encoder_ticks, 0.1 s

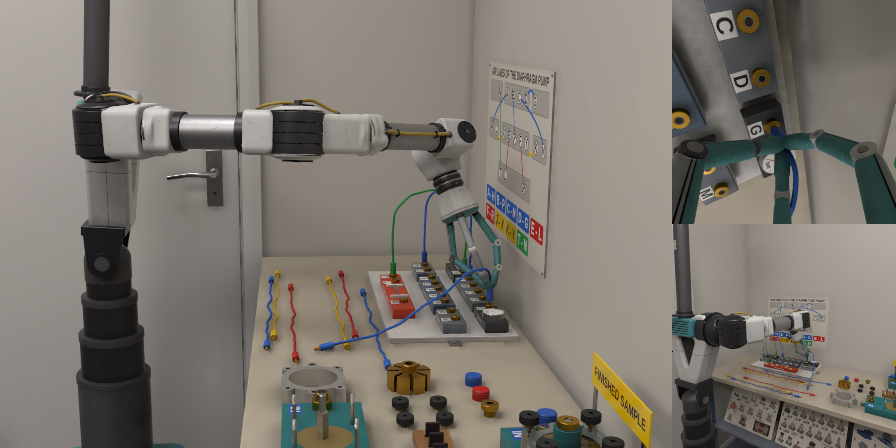R joints 96 23 -99 54 -113 80 -101, 794 -234 85, 32 -37 -87, 63 -60 49, 1, tips 0 -6 198, 6 2 199, -7 2 200. Torso joints 310. Base. Camera 351 -1933 583, 8 97 -21, 100 -8 0
3136,2311,926,2659,759,2957,894,1,0,-6,198,6,2,199,-7,2,200,310,0,0,2048

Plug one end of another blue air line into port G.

3117,2309,969,2572,831,2958,788,0,0,-4,197,-4,-3,195,3,-2,195,310,0,0,2048
